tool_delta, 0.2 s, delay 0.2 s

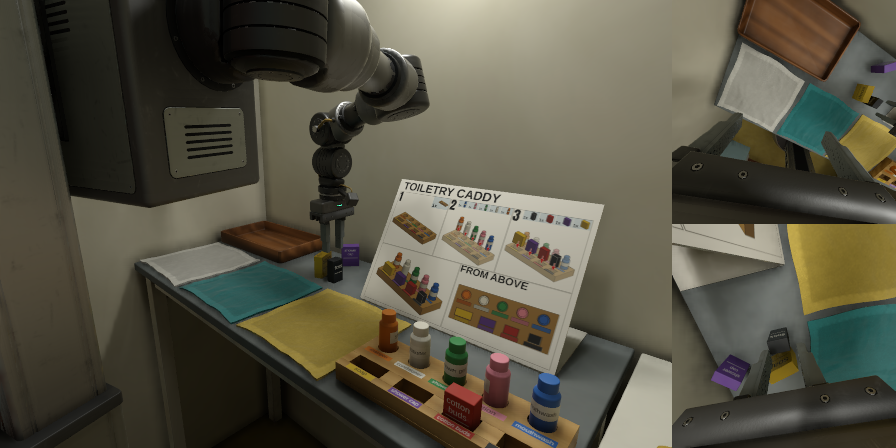R -11 320 961, 0 100 0, -70 0 -72, 35. L -310 106 1093, 0 100 0, 87 0 -49, 110. Camera 1219, 0 27 96, 100 1 0

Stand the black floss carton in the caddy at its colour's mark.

R499491505501500500500 L500501500
